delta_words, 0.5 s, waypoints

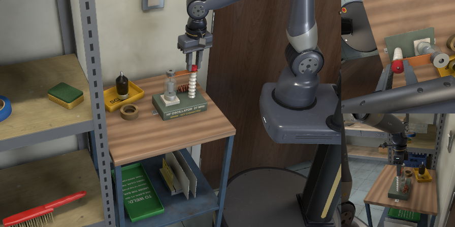R 98 787 1274, 0 100 0, -88 0 -47, 25. Base. Camera 954, 1 62 79, 100 -2 0

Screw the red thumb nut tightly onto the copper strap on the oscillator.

R right 0 cw 63 tipright 1 close 25 B500500500
